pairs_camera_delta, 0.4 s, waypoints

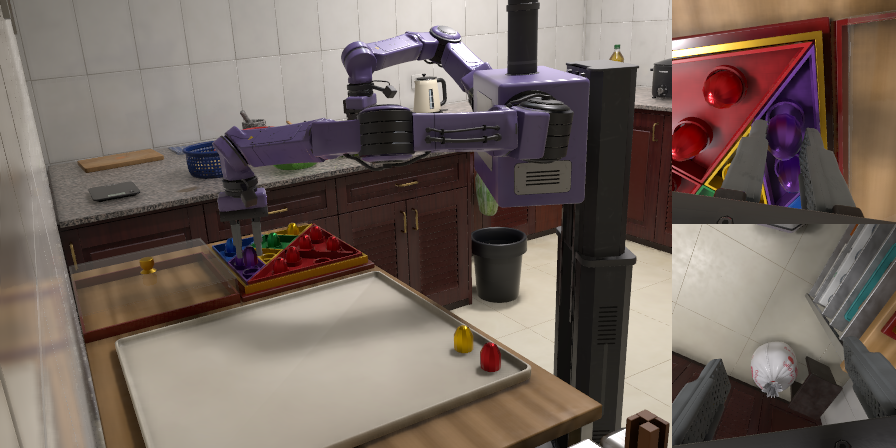R 74 -213 1624, 8 95 31, -42 31 -85, 94. L -179 53 1279, 8 95 31, -99 12 -11, 29. Base. Camera 502, -8 -95 -31

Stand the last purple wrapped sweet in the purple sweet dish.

R: position x=+0 y=+0 z=+0 | L: position x=+0 y=+14 z=+3 rotation rx=+0.0 ry=-0.1 rz=+0.0 grip=-4 | base forward=+0 left=+0 turn_left=+0.0
